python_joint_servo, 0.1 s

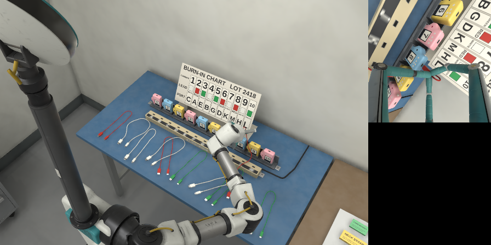R joints 73 33 -80 89 36 -60 58, 837 -120 894, 69 8 -72, 72 9 69, 0, tips 0 -2 165, 7 3 168, -7 3 167. Torso joints 318. Base. Camera -230 -603 2300, 51 41 -75, 58 -81 -4
arm.servo_j([1.273, 0.570, -1.404, 1.545, 0.635, -1.056, 1.017])
arm.gripper.move(0.000)
arm.move_thumb(0.000, -0.002, 0.165)
arm.move_index(0.007, 0.003, 0.168)
arm.move_middle(-0.007, 0.003, 0.167)
torso.move(0.318)
base.move(0.000, 0.000, 0.000)

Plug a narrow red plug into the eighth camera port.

arm.servo_j([1.270, 0.577, -1.399, 1.559, 0.638, -1.058, 1.022])
arm.move_thumb(0.000, 0.000, 0.163)
arm.move_index(-0.003, -0.002, 0.162)
arm.move_middle(0.002, -0.001, 0.161)
